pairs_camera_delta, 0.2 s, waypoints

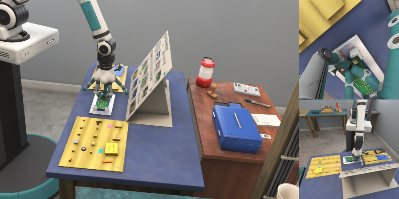R -216 -18 1496, -11 85 51, -2 52 -86, 9, tips 0 -12 133, 104 -34 136, 7 10 133, -7 10 133, -103 -34 137. Base. Camera 786, 12 -85 -51

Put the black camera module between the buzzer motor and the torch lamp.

position x=+0 y=+0 z=+0 grip=-4 thumb thumb_x=+0 thumb_y=+2 thumb_z=-1 index index_x=+0 index_y=+0 index_z=+1 middle middle_x=-1 middle_y=-1 middle_z=-1 ring ring_x=+2 ring_y=-1 ring_z=-1 little little_x=-3 little_y=+0 little_z=-2 | base forward=+0 left=+0 turn_left=+0.0
